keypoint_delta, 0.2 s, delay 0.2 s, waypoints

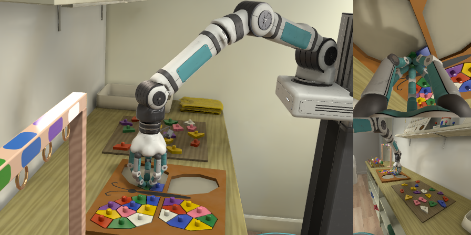R -49 519 1098, 0 100 0, 2 0 -100, 16, tips 0 -16 146, 14 -5 146, 9 13 146, -9 13 146, -15 -5 146. Base. Camera 1313, 2 28 96, 100 -7 0

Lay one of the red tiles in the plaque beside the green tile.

R499499500502500508503501493t500496501i504499501m503503500r498503501l497499501 B500500500
